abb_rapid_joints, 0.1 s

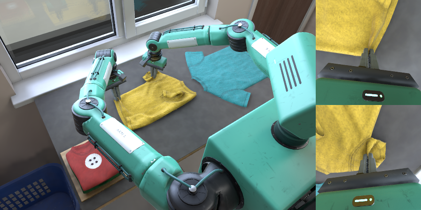R joints 91 11 -115 55 106 -68 -81, 758 -92 19, 3 2 -100, 85 52 4, 3. L joints 83 14 -98 49 100 -91 -144, 721 135 21, -26 -1 -97, -4 100 0, 4. Torso joints 507. Base. Camera -38 426 921, 53 -36 -77, -55 -83 2
T_ROB_R: MoveAbsJ [91.4,11.2,-115.2,54.7,105.6,-68.5,-80.7], vmax, fine, tool0;
T_ROB_R: g_MoveTo 2.7;
T_ROB_L: MoveAbsJ [83.3,14.1,-97.6,48.6,100.0,-90.6,-143.7], vmax, fine, tool0;
T_ROB_L: g_MoveTo 4.1;
Set_torso [507.2];
Set_base [0.0,0.0,0.0];

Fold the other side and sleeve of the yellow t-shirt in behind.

T_ROB_R: MoveAbsJ [94.2,15.4,-116.1,64.7,102.1,-62.8,-71.0], vmax, fine, tool0;
T_ROB_R: g_MoveTo 0.0;
T_ROB_L: MoveAbsJ [84.9,19.7,-98.2,61.4,95.2,-83.8,-136.4], vmax, fine, tool0;
T_ROB_L: g_MoveTo 5.8;
